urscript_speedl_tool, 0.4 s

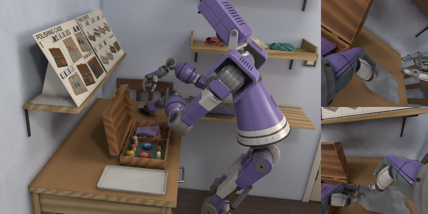R -41 658 1792, -16 79 -59, -98 -4 21, 15, tips 15 26 124, 15 68 125, 6 44 75, -10 40 66. L -23 736 1738, -21 47 85, 89 -27 37, 0, tips 15 -40 123, 18 -54 124, 7 -45 63, -10 -43 56. Base. Camera 826, 2 39 92, 100 -5 0

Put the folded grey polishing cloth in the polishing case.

speedl(in_tool([-0.008, 0.002, -0.013, -0.01, -0.03, -0.01]), a=5) # right
rq_move(214) # right
set_thumb([0.000, 0.000, 0.000]) # right
set_index([0.000, 0.000, 0.000]) # right
set_middle([0.000, 0.000, 0.000]) # right
set_ring([0.000, 0.000, 0.000]) # right
speedl(in_tool([0.004, 0.001, -0.002, 0.01, -0.03, 0.00]), a=5) # left
rq_move(255) # left
set_thumb([0.000, 0.000, 0.000]) # left
set_index([0.000, 0.000, 0.000]) # left
set_middle([0.000, 0.000, 0.000]) # left
set_ring([0.000, 0.000, 0.000]) # left
set_base([0.000, 0.000, 0.000])
